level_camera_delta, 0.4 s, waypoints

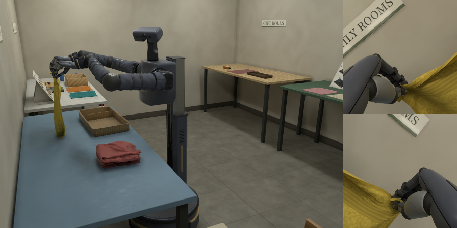R -772 299 1952, -54 76 -35, -64 -64 -41, 0, tips 14 38 124, 22 51 126, 3 49 126, -12 47 122, -28 48 109. L -682 300 1749, -62 76 -18, 74 65 21, 0, tips 14 -40 124, 22 -52 126, 5 -53 126, -12 -47 122, -27 -49 109. Base. Camera 724, 0 30 96, 100 1 0

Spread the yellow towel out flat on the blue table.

R498443476496502506500t506539478i497477488m502487492r500500500l500500500 L500443471498497507500t507460477i497524488m500513493r500500500l500500500 B500500500
